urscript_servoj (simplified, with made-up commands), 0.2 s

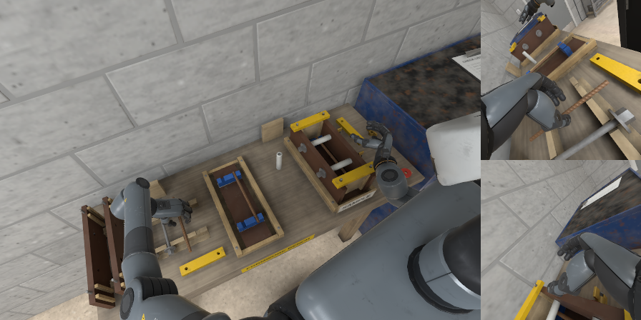R joints -39 32 -7 107 -78 -41 -159, 423 -435 193, 98 3 -21, 3 -100 -1, 61, tips 17 8 124, 27 85 125, 6 86 124, -13 40 66. L joints 39 34 -35 54 88 -80 -97, 569 251 46, 0 0 -100, 21 98 0, 30, tips 17 -24 124, 26 -70 124, 6 -69 125, -15 -70 121. Torso joints 824. Base. Camera 99 185 931, 52 -23 -82, -53 -84 -10
right: servoj([-0.6722, 0.5633, -0.1163, 1.8720, -1.3655, -0.7124, -2.7822])
right: rq_move(93)
right: set_thumb([0.017, 0.008, 0.124])
right: set_index([0.027, 0.085, 0.125])
right: set_middle([0.006, 0.086, 0.124])
right: set_ring([-0.013, 0.040, 0.066])
left: servoj([0.6754, 0.6013, -0.6054, 0.9338, 1.5396, -1.4043, -1.6899])
left: rq_move(177)
left: set_thumb([0.017, -0.024, 0.124])
left: set_index([0.026, -0.070, 0.124])
left: set_middle([0.006, -0.069, 0.125])
left: set_ring([-0.015, -0.070, 0.121])
set_torso([0.824])
set_base([0.000, 0.000, 0.0000])

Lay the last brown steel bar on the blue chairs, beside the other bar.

right: set_thumb([0.017, 0.007, 0.124])
right: set_ring([-0.013, 0.040, 0.067])
left: servoj([0.6904, 0.5710, -0.6119, 0.8679, 1.5338, -1.3905, -1.7272])
left: rq_move(196)
left: set_thumb([0.017, -0.028, 0.124])
left: set_index([0.026, -0.066, 0.124])
left: set_middle([0.006, -0.064, 0.125])
left: set_ring([-0.015, -0.066, 0.121])
set_base([0.000, 0.000, 0.0004])
